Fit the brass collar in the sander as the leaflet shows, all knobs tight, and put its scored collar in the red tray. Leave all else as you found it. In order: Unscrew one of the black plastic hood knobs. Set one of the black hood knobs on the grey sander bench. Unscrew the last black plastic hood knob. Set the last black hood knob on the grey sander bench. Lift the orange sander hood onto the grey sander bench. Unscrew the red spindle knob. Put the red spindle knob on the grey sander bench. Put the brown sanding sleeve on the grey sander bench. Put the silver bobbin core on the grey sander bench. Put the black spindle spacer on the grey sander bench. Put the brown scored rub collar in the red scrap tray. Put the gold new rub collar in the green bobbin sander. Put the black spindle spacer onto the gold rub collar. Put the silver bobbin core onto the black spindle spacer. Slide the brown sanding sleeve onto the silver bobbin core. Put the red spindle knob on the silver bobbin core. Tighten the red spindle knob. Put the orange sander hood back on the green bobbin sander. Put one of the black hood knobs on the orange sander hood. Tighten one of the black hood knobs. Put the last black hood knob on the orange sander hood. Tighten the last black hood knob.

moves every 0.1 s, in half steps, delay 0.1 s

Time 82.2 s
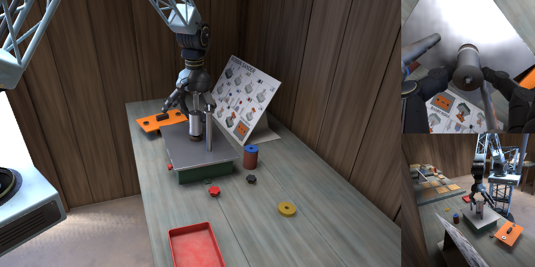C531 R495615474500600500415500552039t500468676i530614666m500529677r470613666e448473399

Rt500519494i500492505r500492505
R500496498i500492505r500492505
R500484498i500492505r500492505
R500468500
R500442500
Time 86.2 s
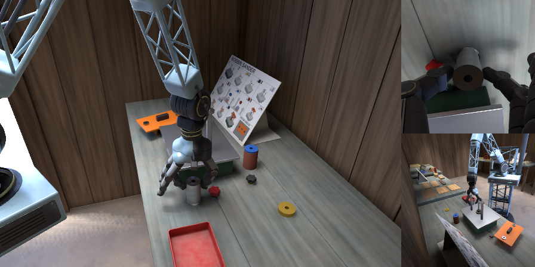C531 R493647419500600500400500497045t500464676i530600675m500533678r470599675e459475381

Rt500495500i500519487r500515490
Rt500498500r500514490
Ri500512491r500510492
Ri500507494r500510492
Ri500505496
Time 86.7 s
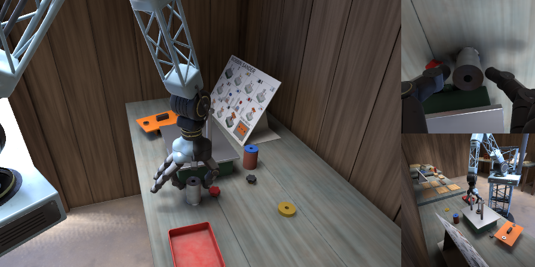C531 R493647419500600500400500497056t500459676i530621660m500538678r470619662e459475381

Rr500504496
Ri500502498
hold
R500498500t500502500m500498500
R500486500t500505500m500495500
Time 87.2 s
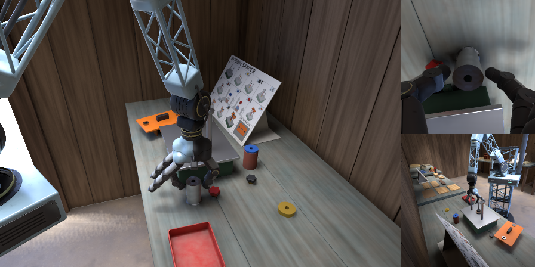C531 R493647419500600500400500497056t500459676i530624657m500538678r470624657e459474381

R500468500
R500442502500502500500t500505500m500495500
R501418506500504500500t500505500m500496500
R502402516500508500500t500503499i500499501m500496499r500499501
R500396530500512502500t500506499i500495504m500491498r500497503
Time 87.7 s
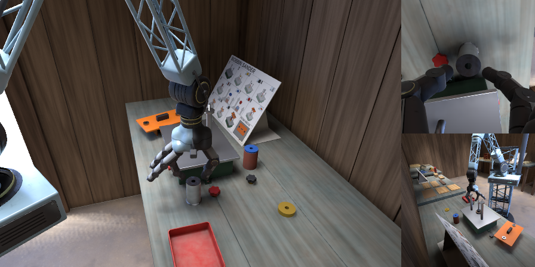C531 R493632420501600500400501499044t500465676i530625657m500532678r470624657e447465374

R501396548500514502500t500501500i500500501m500499500r500501500
R503398562500516500500t500504499i500499501m500495499r500499501
R503404572500518500500t500500501i500503498m500503501r500501499
R504408578500518502500
R504414582500518502500t500499501
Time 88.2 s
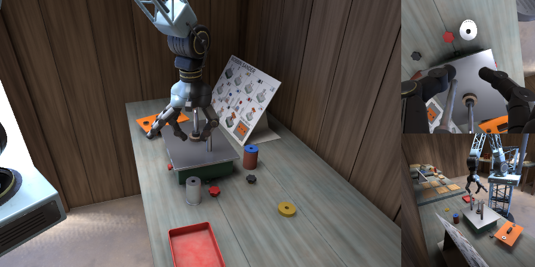C531 R494605435501600500401501514036t500468675i530624657m500528677r470623658e433458374

R502422583500520502500r500501499
R502436581500518500500
R503452576500514500500
R504474570500512500500
R503492562500510500500
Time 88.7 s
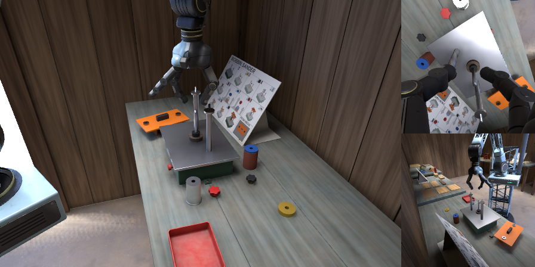C531 R495587456500600500404500529039t500468676i530625657m500530678r470625657e432459381

R502510554500510500500
R501526548502510500500
R502548542502510500500
R501564534502510500500
R498582529500512500500
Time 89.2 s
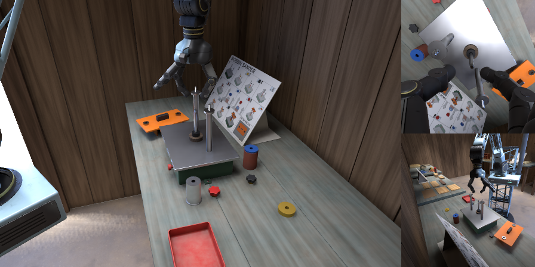C531 R495594469500600500408500539039t500468676i530625657m500530678r470625657e440465390

R499598520500514500500
R498610514502514500500
R499610508502514498500
R501594504502510498500
R500576502502506500500
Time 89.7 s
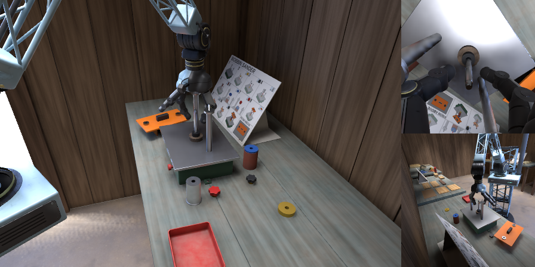C531 R495621474500600499414500550039t500468676i530625657m500530678r470625657e451476403

R500550498
R500530498t500502500m500499501
R498512500t500506500m500496501
Rt500509500m500492500
Rt500507500m500489500
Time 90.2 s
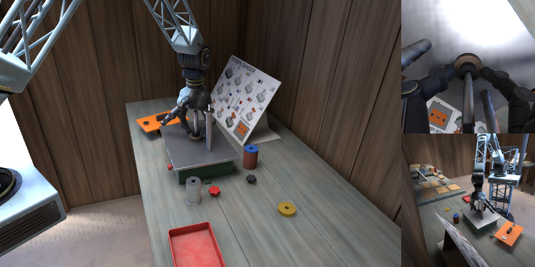C531 R495631474500600500414500552036t500470676i530625657m500529679r470625657e454480405

Rt500506500m500493500
Rt500502499m500496499
R502504498t500507498i500497502m500490496r500496504
Rt500511496i500493506m500483493r500493506
Rt500512496i500493506m500481493r500493506
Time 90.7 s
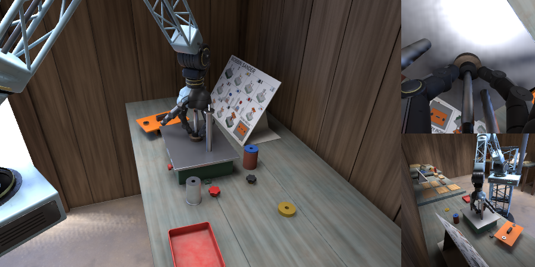C531 R495631474499600500414499552028t500474676i530622659m500526679r470622659e454480405

Ri500492506r500492506
Rt500512496i500492506m500480493r500492506
Ri500492506r500492506
Ri500492505r500492505
R502500500i500492505r500492505
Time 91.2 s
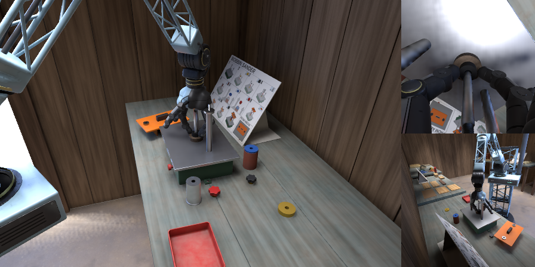C531 R495631474499600501414499552028t500475676i530611668m500526679r470610668e455480405

R502488500i500492505r500492505
R500470500i500492505r500492505
R500438498i500493504r500492504
R500416498t500511496i500496502e460462476
R500398500i500498501
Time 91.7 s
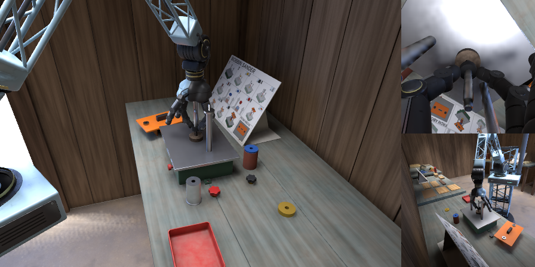C531 R495619474500600501414500552023t500476675i530600675m500522677r470598675e449474401

R500388500i500498501m500483494r500496502
R499392496
R499408492
R497432482
R496454472
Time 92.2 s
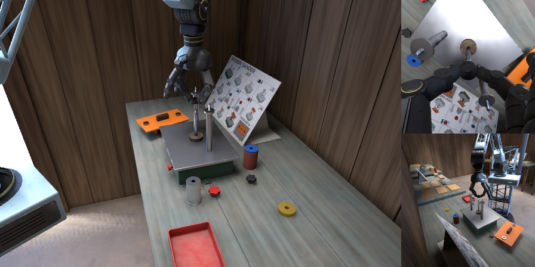C531 R495594472500600500414500552022t500476675i530598675m500522678r470595677e438464392

R494476462
R491494451498498500500
R488514435
R484532421
R483552412
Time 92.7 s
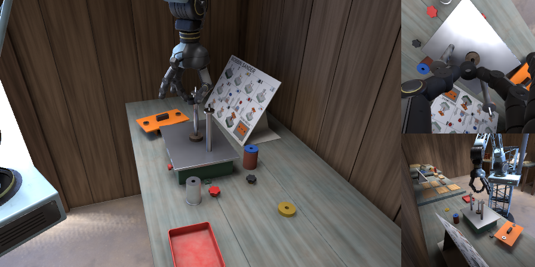C531 R492594456500600500414500551022t500476675i530598675m500522677r470595677e432459384

R482566408500498500500
R482572408
R483576410500498500500
R483578412
R483578412498498500500
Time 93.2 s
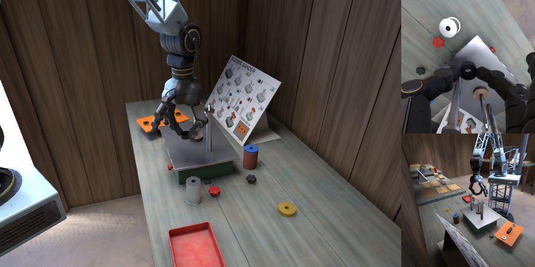C531 R487614432500600500413500550022t500476675i530598675m500522677r470594677e433459378

R483578412498498500500
R481582416500498500500
R485588423500498500500
R486592433
R491594451500498500500
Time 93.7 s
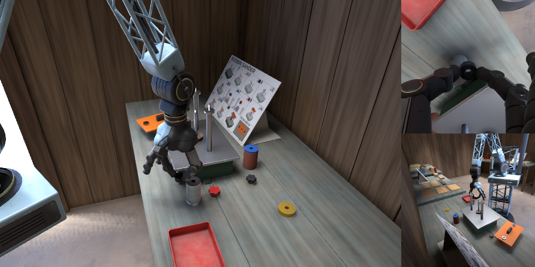C531 R483638410500600500412500548022t500476675i530598675m500522677r470594677e446465377

R493590469
R496580484
R497566494498500498500
R500544498
R500524500t500508497m500487496
